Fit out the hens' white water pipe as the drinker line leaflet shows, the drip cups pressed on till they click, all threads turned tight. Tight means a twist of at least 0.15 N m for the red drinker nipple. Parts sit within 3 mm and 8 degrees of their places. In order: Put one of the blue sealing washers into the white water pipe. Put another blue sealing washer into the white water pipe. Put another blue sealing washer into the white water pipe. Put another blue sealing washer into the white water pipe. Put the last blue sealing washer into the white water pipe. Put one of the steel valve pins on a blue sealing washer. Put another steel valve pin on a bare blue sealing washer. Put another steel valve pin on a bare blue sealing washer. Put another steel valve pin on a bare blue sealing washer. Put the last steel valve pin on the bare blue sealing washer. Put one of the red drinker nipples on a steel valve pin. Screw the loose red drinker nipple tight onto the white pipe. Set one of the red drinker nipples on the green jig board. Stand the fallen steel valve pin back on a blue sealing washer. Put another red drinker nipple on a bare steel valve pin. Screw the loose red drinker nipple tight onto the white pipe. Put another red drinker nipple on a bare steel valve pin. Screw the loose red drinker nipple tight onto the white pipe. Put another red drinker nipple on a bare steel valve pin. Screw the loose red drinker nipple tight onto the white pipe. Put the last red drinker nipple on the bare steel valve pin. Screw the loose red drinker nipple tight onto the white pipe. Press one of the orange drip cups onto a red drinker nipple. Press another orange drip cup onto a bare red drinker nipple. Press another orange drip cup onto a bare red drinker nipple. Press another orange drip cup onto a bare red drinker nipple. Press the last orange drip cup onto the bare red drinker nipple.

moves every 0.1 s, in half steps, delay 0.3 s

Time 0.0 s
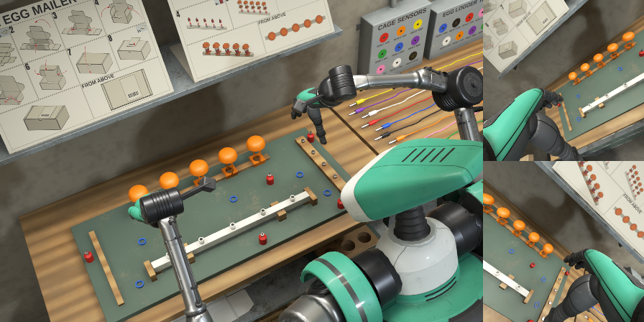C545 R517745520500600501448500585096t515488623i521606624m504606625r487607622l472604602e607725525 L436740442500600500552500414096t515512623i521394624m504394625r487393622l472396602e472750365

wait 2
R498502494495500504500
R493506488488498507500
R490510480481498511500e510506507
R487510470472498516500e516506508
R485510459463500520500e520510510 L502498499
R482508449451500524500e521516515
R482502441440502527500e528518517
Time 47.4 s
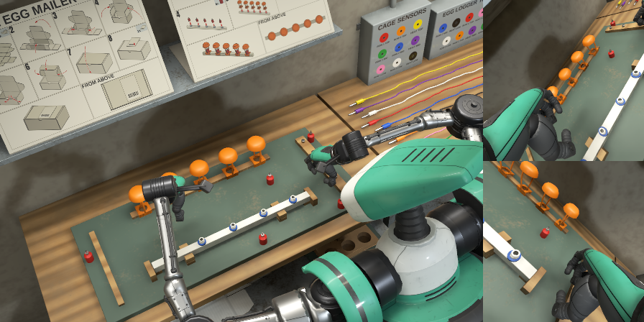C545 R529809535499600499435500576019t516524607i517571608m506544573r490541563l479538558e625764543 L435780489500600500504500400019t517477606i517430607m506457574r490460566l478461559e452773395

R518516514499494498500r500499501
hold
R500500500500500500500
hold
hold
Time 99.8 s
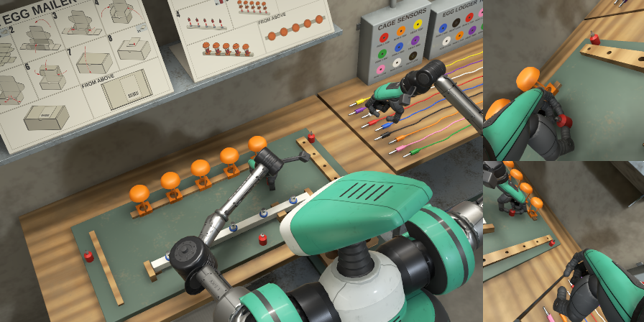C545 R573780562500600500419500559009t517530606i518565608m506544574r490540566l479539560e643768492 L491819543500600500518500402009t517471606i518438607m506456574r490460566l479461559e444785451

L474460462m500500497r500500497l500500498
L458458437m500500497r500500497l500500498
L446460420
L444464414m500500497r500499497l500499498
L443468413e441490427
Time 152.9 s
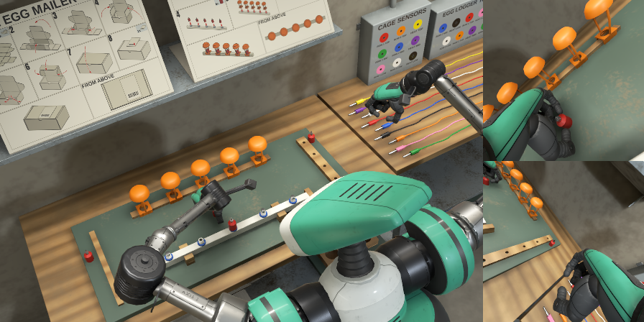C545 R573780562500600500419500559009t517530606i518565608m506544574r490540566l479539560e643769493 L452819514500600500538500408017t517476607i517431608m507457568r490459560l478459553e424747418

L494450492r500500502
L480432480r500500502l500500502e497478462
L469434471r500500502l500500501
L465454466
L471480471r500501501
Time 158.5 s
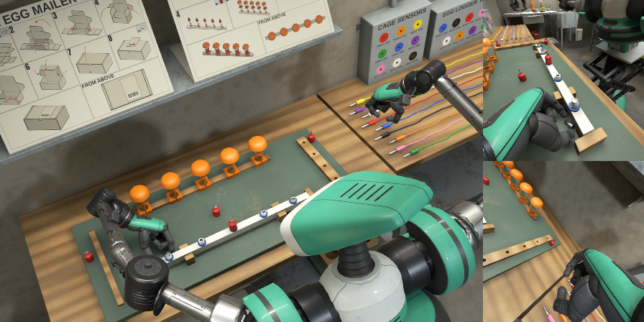C545 R573780562500600500419500559009t517530606i518565608m506544574r490540566l479539560e643768492 L417817477521583448408500462013t516473625i516433626m507456575r490460566l478461560e422767425

L500504500494484512500t498501500
L500504500496486511500
hold
Lt501500500
L497506500500498500500i498498500
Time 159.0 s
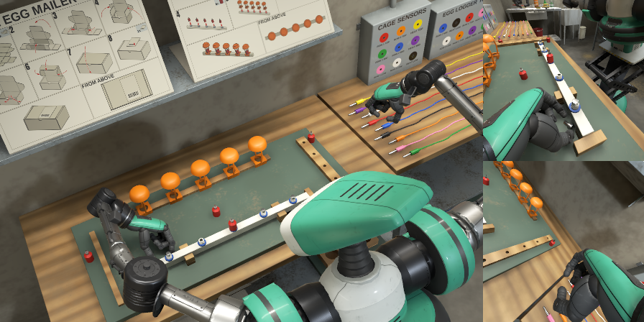C545 R573780562500600500419500559009t517530606i518565608m506544574r490540566l479539560e643768492 L417817477521582447410496457014t514474624i516434625m507456575r490460566l478461560e421766423

Li498497500
hold
hold
Li498497501
hold
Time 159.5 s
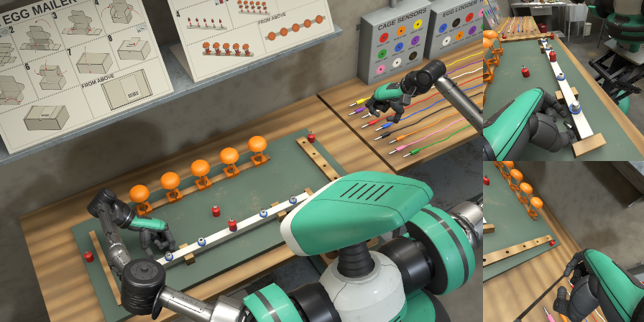C545 R573780562500600500419500559009t517530606i518565608m506544574r490540566l479539560e643768492 L417817477521582447411494455014t515474624i515434625m507456575r490460566l478461560e421765422

Li498496501
hold
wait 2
Li499495501
hold
hold
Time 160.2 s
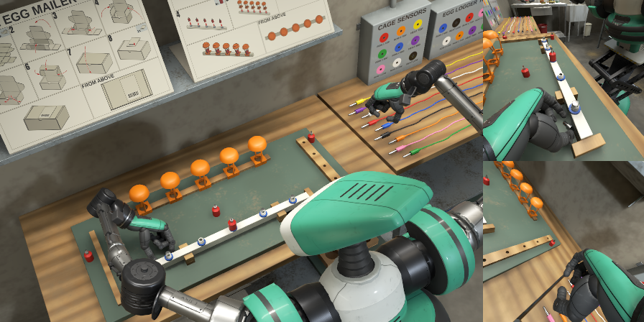C545 R573780562500600500419500559009t517530606i518565608m506544574r490540566l479539560e643768492 L417817477522582448411494454014t515474624i515434625m507456575r490460566l478461560e421765422

hold
Li498495501
hold
Li498494501
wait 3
Li499494501
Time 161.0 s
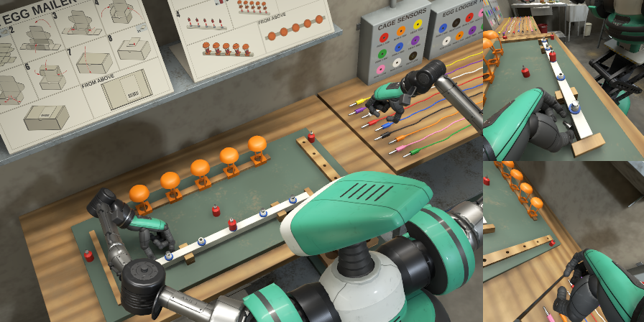C545 R573780562500600500419500559009t517530606i518565608m506544574r490540566l479539560e643768492 L417817477522582448411494454014t515474624i515433625m507456575r490460566l478461560e421765422

hold
hold
hold
hold
hold
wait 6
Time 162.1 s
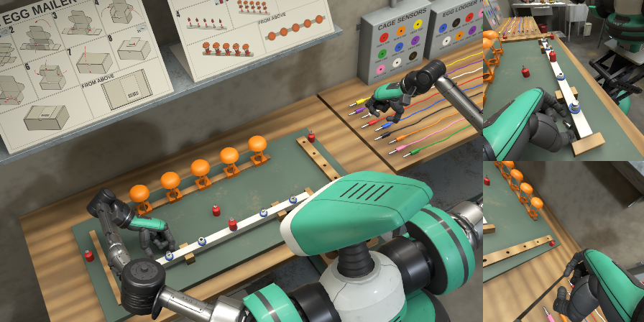C545 R573780562500600500419500559009t517530606i518565608m506544574r490540566l479539560e643768492 L417817478522582448411494454015t515474624i515433625m507456575r490460566l478461560e421765422

hold
Li498495501
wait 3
L500504500500492500500i498495500
L500502500500484497500
hold
hold
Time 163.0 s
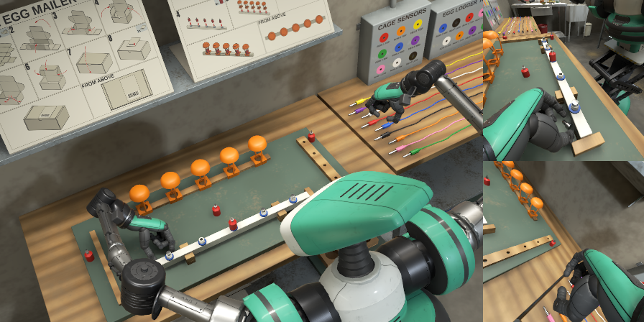C545 R573780562500600500419500559009t517530606i518565608m506544574r490540566l479539560e643768492 L417817478522582448411494454015t515474624i515432626m507456575r490460566l478461560e421765422

Li499497500
Li499498500
hold
Lt500499500i500499500
Lt500493499i501506499m500500498r500500499l501500499
Lt501489497i502511497m500500497r500500497l501500497
Lt501490497i502511497m500500497
Li501507499m500500497r500500497l501500497
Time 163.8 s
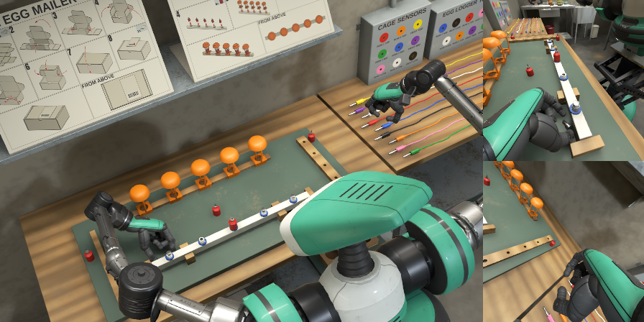C545 R573780562500600500419500559009t517530606i518565608m506544574r490540566l479539560e643768492 L418817478526582450415496448015t515473624i515430625m507456575r490460566l478461560e420765420

Lt500499500i500501500m500500497r500500497l501500497
L500500500t500499500i500501500m500500497
L500500500t500498500m500500497r500500497l500500498
Lt500500501i500499501m500500497l500500498
L498498501501498502500i499498501m500500497r499499499l500499499
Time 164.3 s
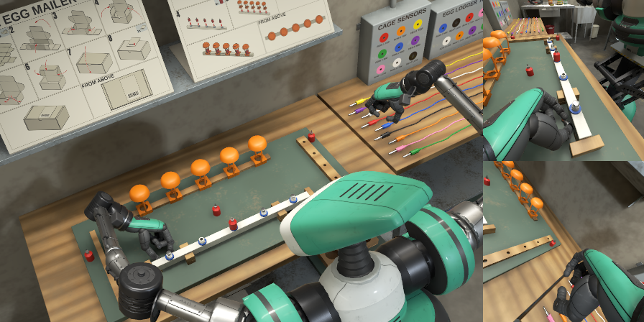C545 R573780562500600500419500559009t517530606i518565608m506544574r490540566l479539560e643768492 L418817478526582449415495448003t516466623i516439624m507456570r491460561l480461555e420765420

L496498505504498502500i499499501m500500499r499498500l500499500
L496496511505500504500t500499500i500501500m500500501
L494498515507500502500i500501500r500499501
L490498520508500504500t500498500i500502500l500500501
L488498524512500506500
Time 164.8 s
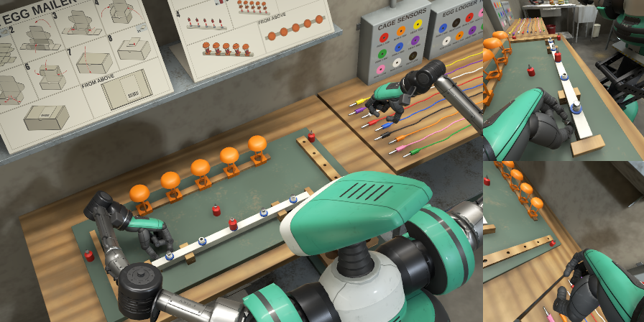C545 R573780562500600500419500559009t517530606i518565608m506544574r490540566l479539560e643768492 L417816478526583451415496447004t516466624i516438625m507456566r490459559l479460554e420765419

L486496528513500508500
L484498529513500508500t500498500i500502500
L483500530513500508500t499500501i499499501m499500507r500501506l501501505
L484500529513500508500t499498501i500502501
L486500525512500506500t499497500i500503500l500501504
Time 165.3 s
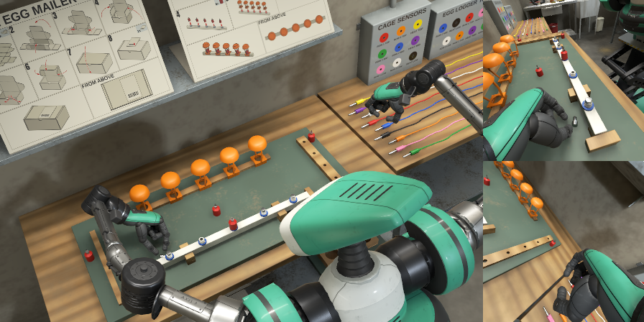C545 R573780562500600500419500559009t517530606i518565608m506544574r490540566l479539560e643768492 L414816485522589459415496447002t516465624i516440625m507456567r490459560l478460555e421765423

L491500519511502504500t500495500i501505500
Lt500495500i501505500
L498500501501500502500t500496500i500504500
Lt500497500i500505500
Lt500497499i500503499
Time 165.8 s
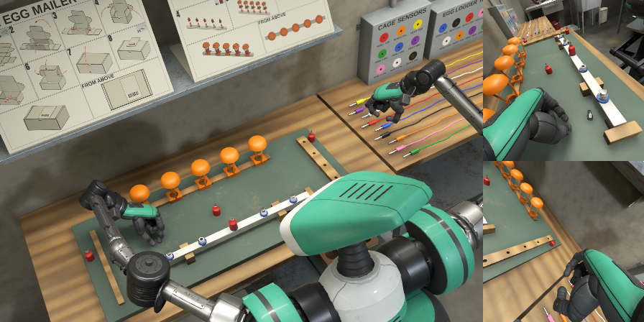C545 R573780562500600500419500559009t517530606i518565608m506544574r490540566l479539560e643768492 L410816491517593468415497447000t515461624i516443626m506456574r490460566l478461560e423766427

L502498499500502500500t501495498i501504498m500500499r500500499l501500499
L507488490502510503500t500500499i500500498
L514478482505522504500t500509500i499490500m501500500r500501500
L520474473506530505500t500515500i498483500m500500501r500500501l500500501
L522480469508532507500t500514500i499486500l500500501
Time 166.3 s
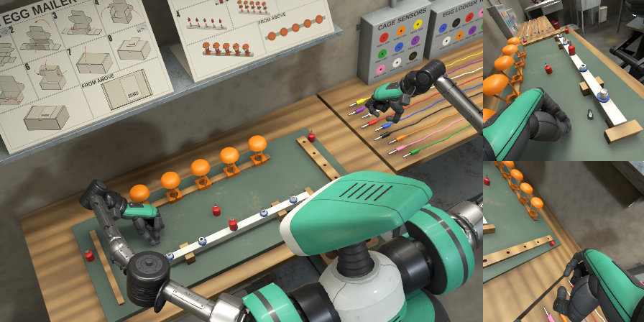C545 R573780562500600500419500559009t517530606i518565608m506544574r490540566l479539560e643768492 L410816491516593468415497448000t515459625i517448626m506456574r490460566l479461559e423766427

L522488466509534506500
L522498466509534506500
L519508471505526504500
L513514480504516502500
L507516490e497496490
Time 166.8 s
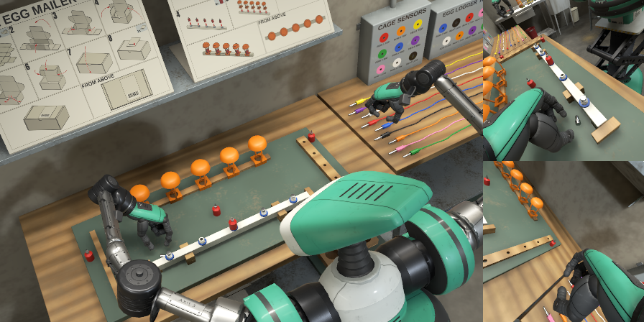C545 R573780562500600500419500559009t517530606i518565608m506544574r490540566l479539560e643768492 L415812484502596472404494473015t515474624i515432625m506456574r490460566l479461560e420762419

L504514495500502500500e499498496
L502512499e500502500
L502514499
hold
L500502500
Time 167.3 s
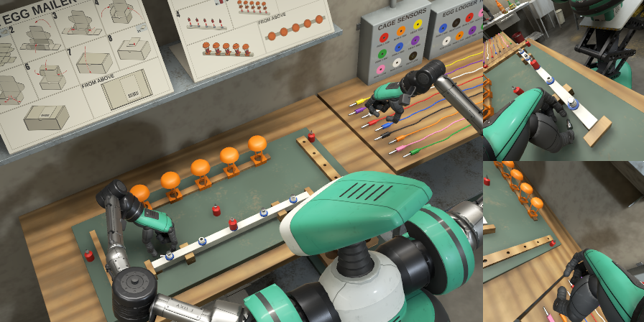C545 R573780562500600500419500559009t517530606i518565608m506544574r490540566l479539560e643768492 L417815480498597475402493483015t515474624i515432625m506456574r490460566l479461560e419761414

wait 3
Li499499500
L499502498500502500500t500496500i499502500
L500502497500506500500t500495500i500504500
L502500496500506500500t500495500
L502500496500504500500t500496500i500505500
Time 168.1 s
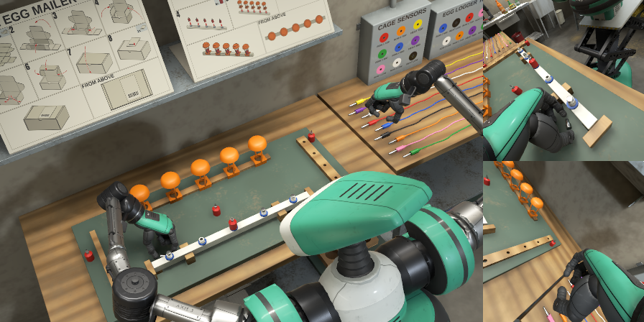C545 R573780562500600500419500559009t517530606i518565608m506544574r490540566l479539560e643769493 L417817480498597474402494483015t515474624i515432625m506456574r490460566l479461560e418762414

Lt500496500i500504500
L500500500t500496500i500504500
Lt500499499i500502499
Lt500495498i501506498m500500498r500500498l500500499
Lt501490497i502510497m500500497r500500497l501500497
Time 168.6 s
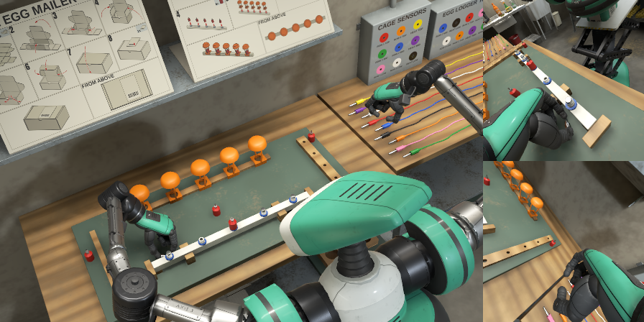C545 R573780562500600500419500559009t517530606i518565608m506544574r490540566l479539560e643769493 L418817480498597475401494486007t515469624i515436626m506456574r490460566l479461560e418762414

Lt501489497i502510497
Lm500500497r500500497l501500497
Lt501490497m500500497r500500497l501500497
Lm500500497r500500497
Lt500493498i500505499l500500499
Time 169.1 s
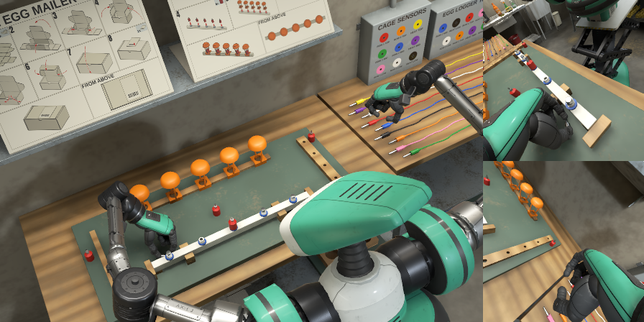C545 R573780562500600500419500559009t517530606i518565608m506544574r490540566l479539560e643769493 L418817480498597475401494486005t515467624i516439625m506456572r490460564l479461558e418762414

Lt500499500i499500500m500500501r500500501l500500501
Lt500502500i500498500m500500502
Lt500503500i500497500
Lt500503500i500496501r500500501l500500501
Lt500503500i500495501
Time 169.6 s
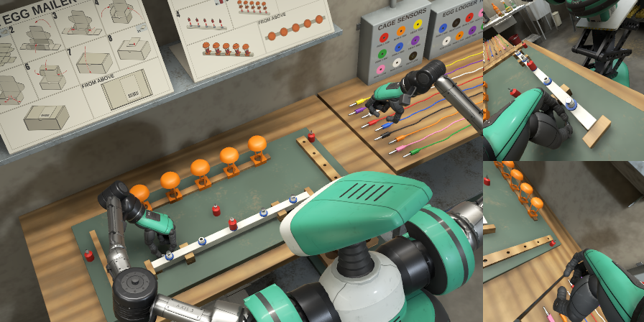C545 R573780562500600500419500559009t517530606i518565608m506544574r490540566l479539560e643769493 L418816480498597475401494486002t516466624i516441624m506456569r490460561l479461555e418762414

hold
Li500497500
Li500498500
hold
L502500499i499499500
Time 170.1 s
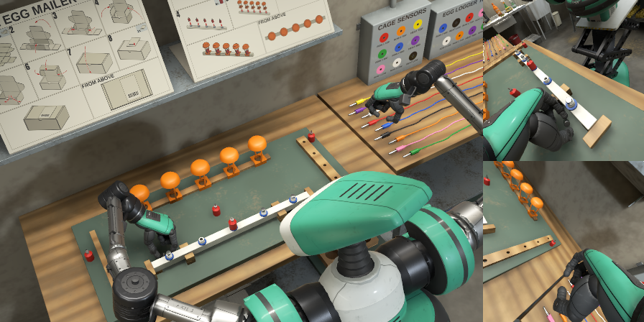C545 R573780562500600500419500559009t517530606i518565608m506544574r490540566l479539560e643769493 L418817480498597475401494486009t516470624i517436625m506456571r491460563l479461557e418762414

L502502499499500498500t500502500i499500500m500500501r500500501l500500501
Lm500500502r500500502l500500502
L500502500i499499501
hold
hold
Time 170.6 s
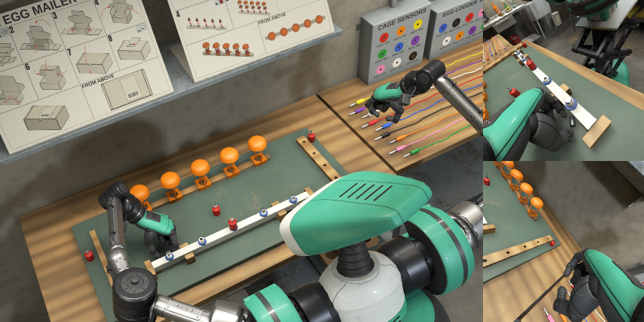C545 R573780562500600500419500559009t517530606i518565608m506544574r490540566l479539560e643769493 L418817480498597475401494486010t516471624i516435624m506456571r491460563l479461557e418762414

hold
hold
hold
L496500501485478496500t500501501m500501502r499500502l500500501
L490498503470456493500t500497501i500503501
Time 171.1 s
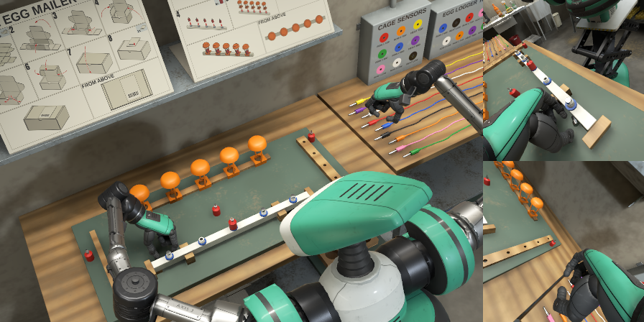C545 R573780562500600500419500559009t517530606i518565608m506544574r490540566l479539560e643769493 L418817480498597474401495486012t515472624i516435625m506456572r491460565l479461558e418762415

L484500499462446489500i500504500
L486502495463448487500t500495500e505510524
L491502494476466491500t500489497i501510497m500499499r500500499l500500499
Lt500498500i500501500m500499500r501500500l501500500
Lt500494498i501506498m500500499r500500499l501500499
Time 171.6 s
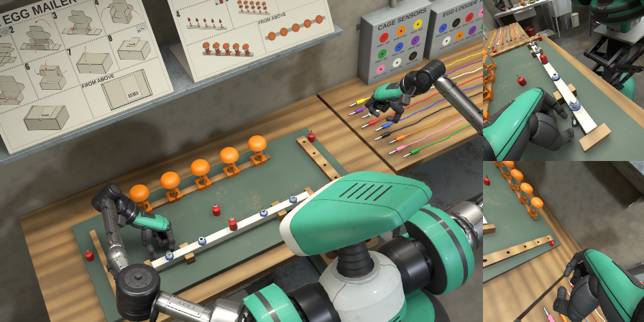C545 R573780563500600500419500559009t517530606i518565608m506544574r490540566l479539560e643769493 L417816480511591459407495464009t516471625i516437626m506457574r490460566l478461559e419764418

Lt501489496i502511496m500500497r500500497l501499498
Lt499503501i499497501m500500501r500499500l500500501
Lt499506502r500500501l500500501
Lm500500502r500500502
hold
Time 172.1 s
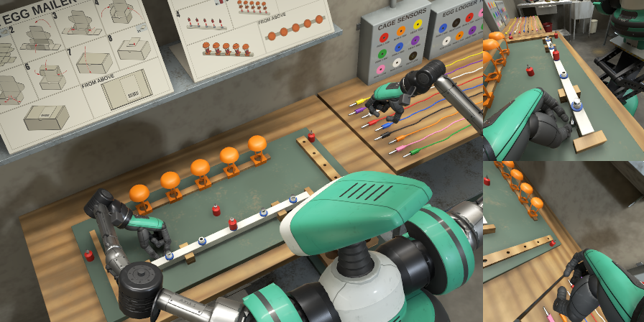C545 R573780562500600500419500559009t517530606i518565608m506544574r490540566l479539560e643768493 L416817479522585452413494451000t516461622i517446623m506456573r490460565l479461558e420765420

Lt500504500i499497500
hold
Li500498500
hold
Li500499500
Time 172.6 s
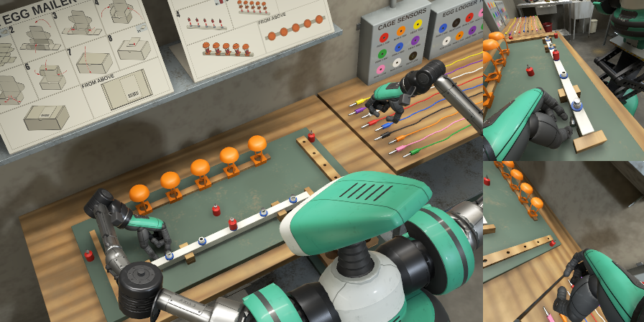C545 R573780562500600500419500559009t517530606i518565608m506544574r490540566l479539560e643768493 L416817479521585452413494451005t515467624i515439625m506456574r490460566l479461559e420765420

L499502498
hold
L500502497
L501502494
L501502494
L501502494
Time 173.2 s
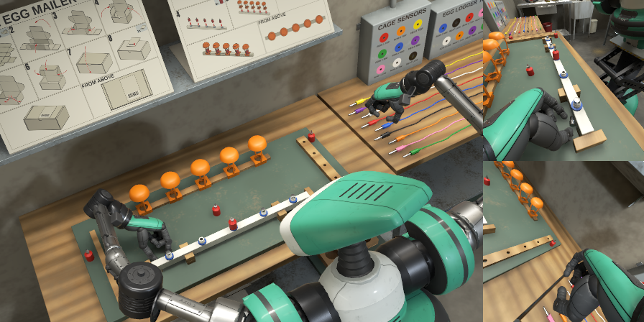C545 R573780562500600500419500559009t517530606i518565608m506544574r490540566l479539560e643768493 L416817479521585452413494451008t515470624i515437625m506456574r490460566l479461559e420765420

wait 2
Li499499500
Lt501497500i500502500
L502502499t500496500i500504500
L503502498
L503502498t500496500i501504500
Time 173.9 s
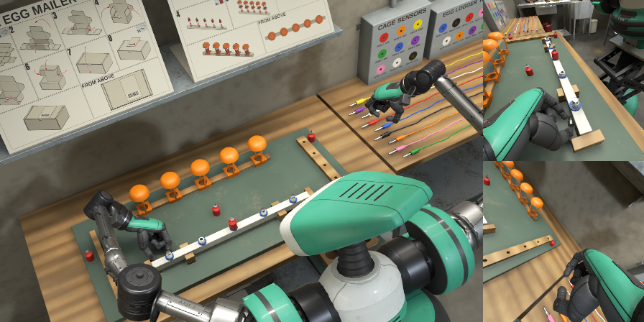C545 R573780562500600500419500559009t517530606i518565608m506544574r490540566l479539560e643768493 L416817478522585452413494451008t515470624i515437625m506456574r490460566l479461559e419765419

L502502496t500497500i500504500
Lt500497500i500504500
L501502494t500497500i500504500
Lt500496500i501505500
Lt500498499i500502499
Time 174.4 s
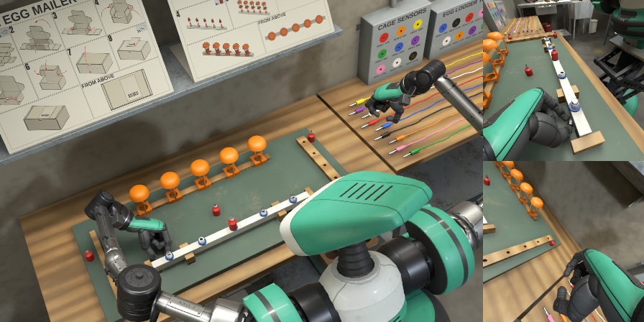C545 R573780562500600500419500559009t517530606i518565608m506544574r490540566l479539560e643768493 L417817478522585452413494451000t515465624i516443625m506456574r490460566l479461559e419765418

L499504498t501494498i501506498m500500498r500500498l500500499
Li501506497m500500497r500500497l500500497
Lt501494498m500500497
Lm500500497r500500497
Lt500495499m500500497r500500497l501499498
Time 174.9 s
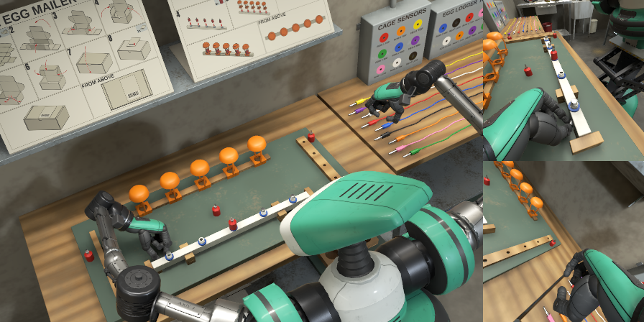C545 R573780562500600500419500559009t517530606i518565608m506544574r490540566l479539560e643768493 L417817477522585452413494451000t515462624i516446625m506456574r490460566l479461559e419765417

L500500500m500500497r500499498
Lr500499498l500499498
L497500502m500500498
L495500504r500499499
L494498505i501503499
